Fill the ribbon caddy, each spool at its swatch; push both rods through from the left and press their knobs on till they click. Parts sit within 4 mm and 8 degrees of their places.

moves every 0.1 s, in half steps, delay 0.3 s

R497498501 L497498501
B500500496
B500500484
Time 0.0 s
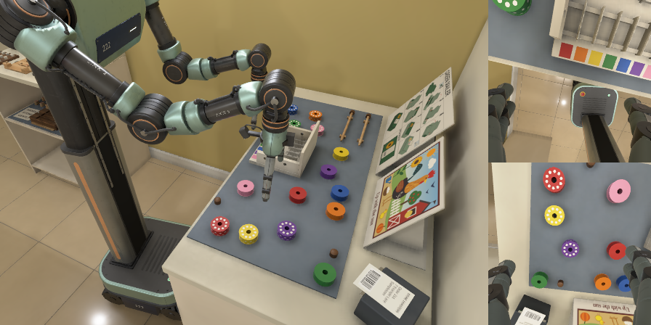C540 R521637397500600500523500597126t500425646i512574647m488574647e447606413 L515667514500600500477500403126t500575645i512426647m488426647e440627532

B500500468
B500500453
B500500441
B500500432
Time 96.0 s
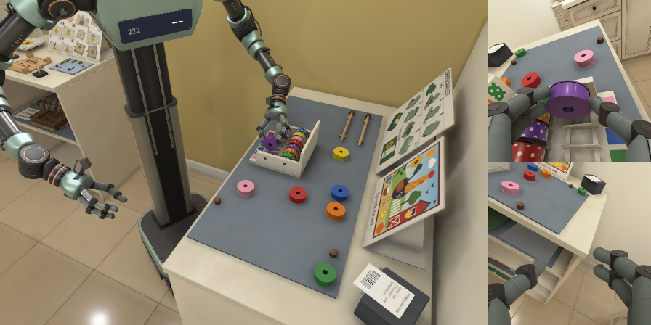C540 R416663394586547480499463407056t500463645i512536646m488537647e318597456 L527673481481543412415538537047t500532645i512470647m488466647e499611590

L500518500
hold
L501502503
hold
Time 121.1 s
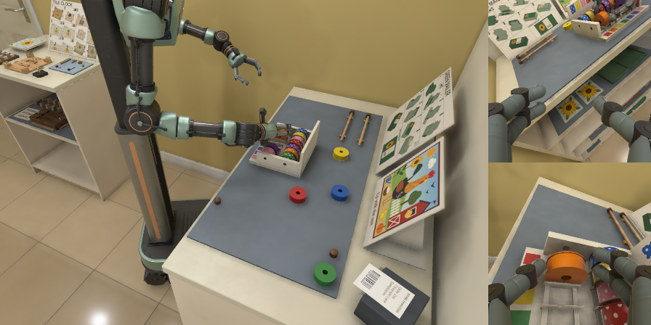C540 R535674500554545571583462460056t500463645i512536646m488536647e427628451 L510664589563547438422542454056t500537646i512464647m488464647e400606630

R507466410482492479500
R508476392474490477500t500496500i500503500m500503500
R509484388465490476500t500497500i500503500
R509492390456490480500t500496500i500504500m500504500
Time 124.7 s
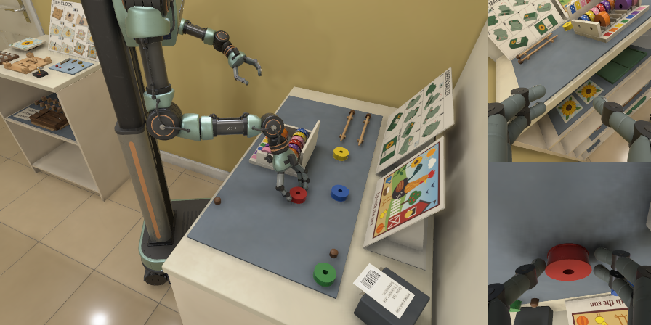C540 R545687432537586465569499572051t500466646i512535646m488534647e445629446 L510664589563547438422542454056t500537646i512464647m488464647e400606630

R495502497t500509498m500490498
R495486497502500501500t500510498i500492499m500488498
R493464500506502499500m500487498
R486442510516506493500t500510498i500495500
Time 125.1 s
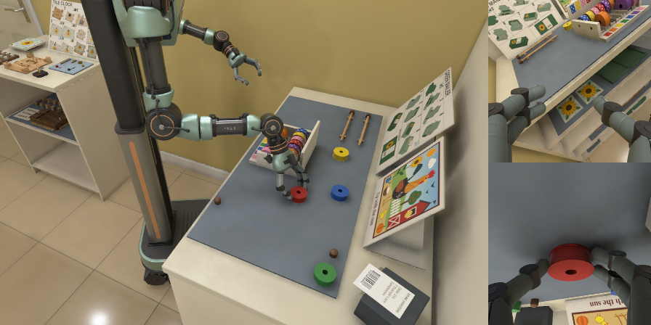C540 R545688432538586465569499572048t500468645i512532646m488535646e444629445 L510664589563547438422542454056t500537646i512464647m488464647e400606630

R476434527530508490500i500496500
R466434547542510486500
R464440562549514486500
R468450570551514487500
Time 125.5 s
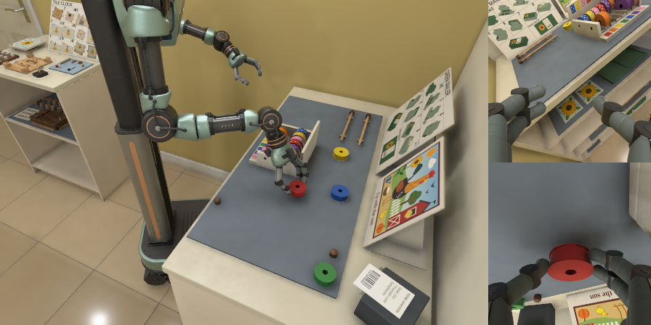C540 R542678435540588474571488569047t500468645i512530646m488534646e440627439 L511664589563547438422542454056t500537646i512464647m488464647e400606630

R474454576554514489500
R479462579556514490500
R483468577556514493500
R486474579557516495500
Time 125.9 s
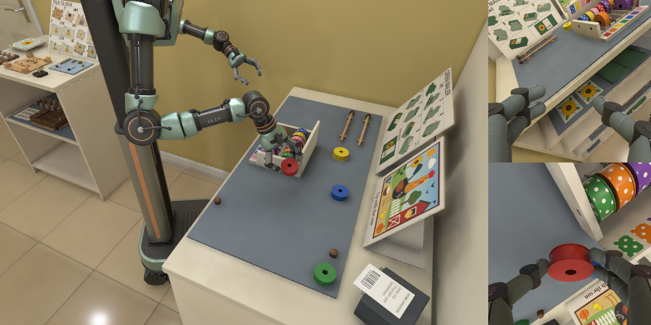C540 R536667449548588501575459552047t500468645i512530646m488534646e432622429 L510664589563547438422543454056t500537646i512464647m488464647e400606630

R491476579556514497500
R494480581555514499500
R499482582554514503500
R499488584555514506500
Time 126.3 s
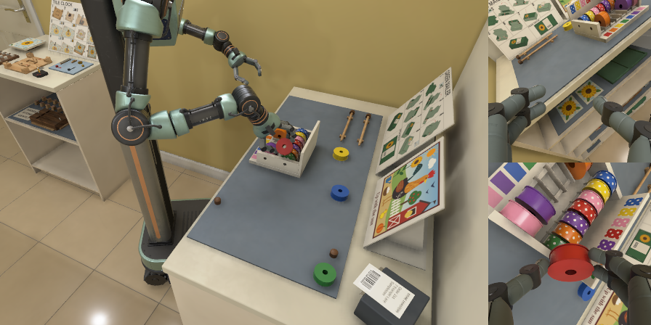C540 R534662464552581526577442527047t500468645i512530646m488534646e428620426 L510664589563547438422543454056t500537646i512464647m488464647e400606630

R502490588554512508500
R506496593555512510500
R510500593552512511500
R512510583545512511500
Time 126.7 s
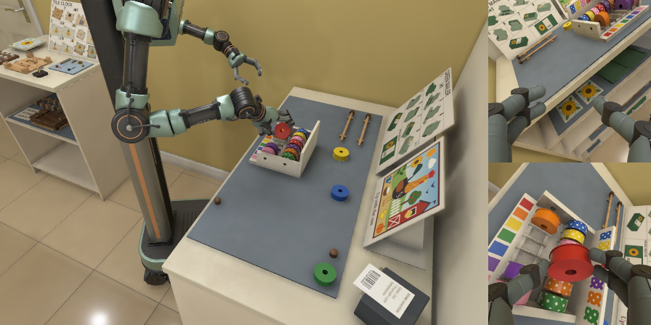C540 R534659482555568550579439496047t500468645i512530646m488534646e425623433 L510664589563547438422543454056t500537646i512464647m488464647e400606630

R510518567536510513500
R509522543527506510500
R505524522517504506500
R503516507510502504500
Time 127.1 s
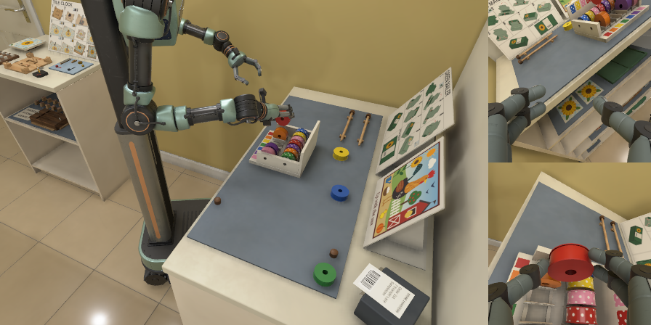C540 R536659501555552566582452469047t500468645i512530646m488534646e425628451 L510664589563547438422543454056t500537646i512464647m488464647e400606630

hold
hold
hold
R497520498503498499500
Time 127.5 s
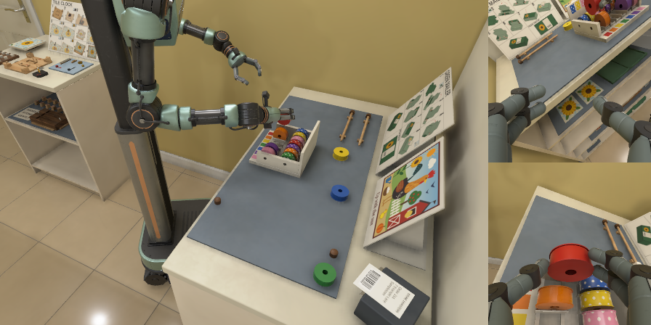C540 R538663506555546570583459462047t500468645i512530646m488534646e427629457 L510664589563547438422542454056t500537646i512464647m488464647e400606630

R497542498506498499500
R498550499
R500546500
R499538502
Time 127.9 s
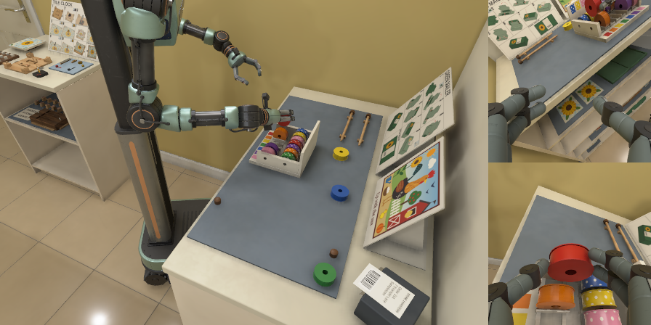C540 R538667506554545571583460462047t500468645i512530646m488534646e428629457 L510664589563547438422542454056t500537646i512464647m488464647e400606630

R499532502
R500524500
R498520499
R497512498
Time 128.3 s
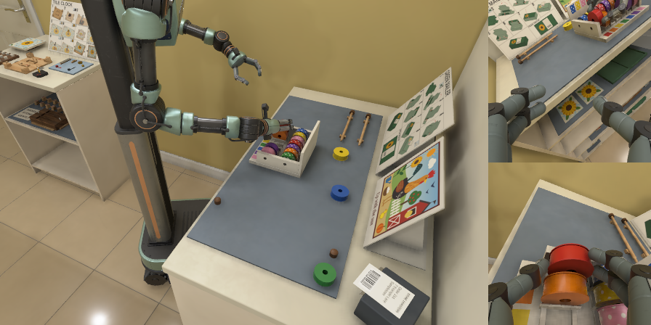C540 R538676506554544571583460462047t500468645i512530646m488534646e430630458 L510664589563547438422542454056t500537646i512464647m488464647e400606630

hold
hold
hold
Rt500505499i500498499m500494499
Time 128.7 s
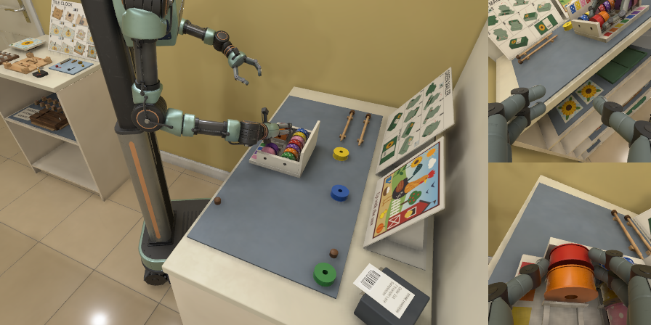C540 R538679506554544571583460462047t500468645i512530646m488534646e430630458 L510664589563547438422542454056t500537646i512464647m488464647e400606630

Rt500501500i500499500m500499500
Rt500498500i500502500m500502500
Rt500497500i500503500m500503500
Ri500503500m500503500
hold
Rt500498500i500503500m500499500
Ri500503500
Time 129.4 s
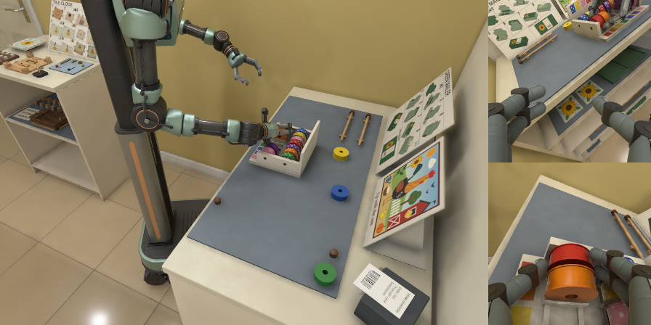C540 R538679506554545571583460462052t500465645i512532646m488537646e430630458 L510664589563547438422542454056t500537646i512464647m488464647e400606630

R501490498
R501474498
R498456499500498500500
R497442498
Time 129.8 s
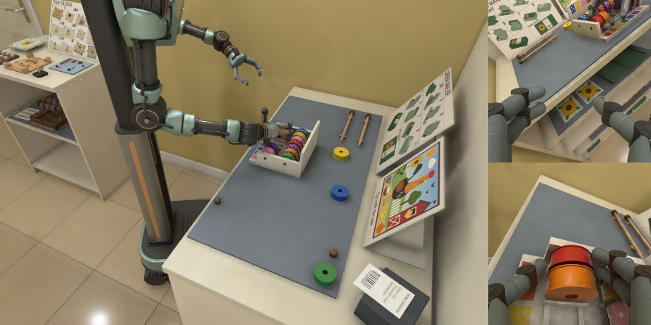C540 R538679506554545571583460462055t500464645i512534646m488537646e430630458 L510664589563547438422542454056t500537646i512464647m488464647e400606630

R501436494492496505500
R508438486479494511500
R520442472466490517500
R530450455457486520500
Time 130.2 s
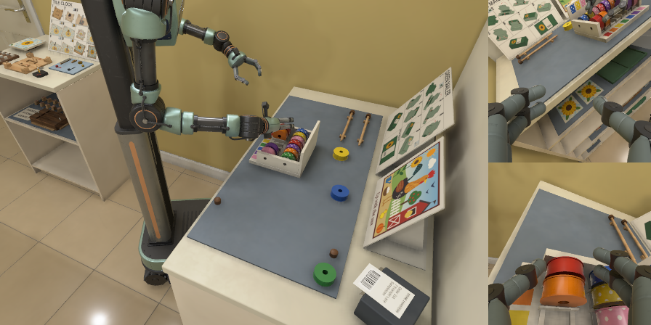C540 R538670506553545572584460463056t500463645i512535646m488536646e429629457 L510664589563547438422542454056t500537646i512464647m488464647e400606630

R539458442451482522500t500499500i500502500m500501500
R542466437451480522500
R542474437451478522500t500497500i500503500m500502500
R540480435452476520500
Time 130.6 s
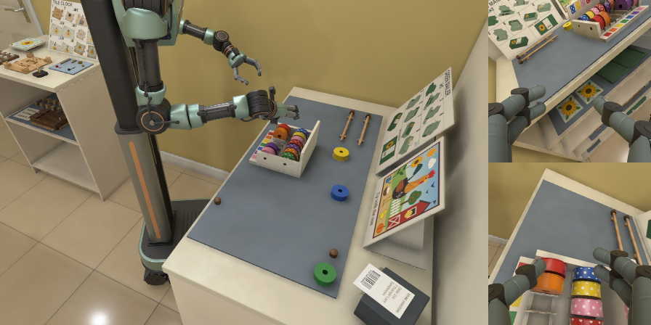C540 R541660501543564563590463477056t500463645i512535646m488536646e437630455 L510664589563547438422543454056t500537646i512464647m488464647e400606630

R542484432451474519500t500497500i500503500m500503500
R542490429452472517500
R545494427451472514500t500498500i500503500m500503500
R548502424451472510500
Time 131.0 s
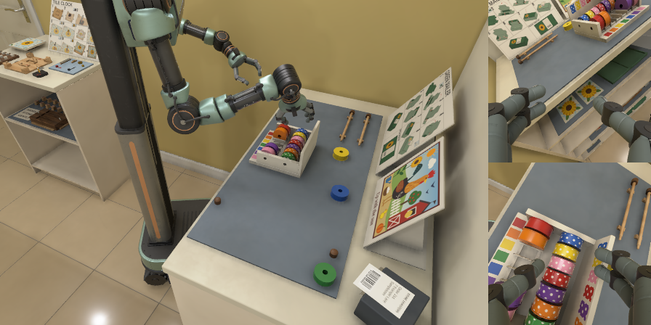C540 R550655487524588542596473503060t500461645i512538646m488538646e461628454 L511664589563547438422542454056t500537646i512464647m488464647e400606630

R551510418450472504500
R551518414451474500500
R550526411453476497500
R549534413456480491500
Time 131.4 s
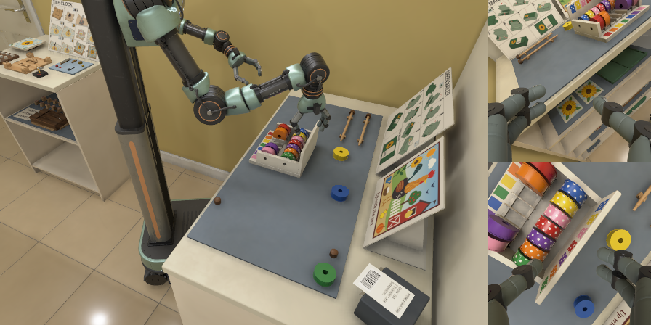C540 R560655469507599508594490531065t500459645i512541646m488540646e482620458 L511664589563547438422542454056t500537646i512464647m488464647e400606630

R547542416462484486500
R544552421466488483500
R539558430471492482500
R529558445477496484500
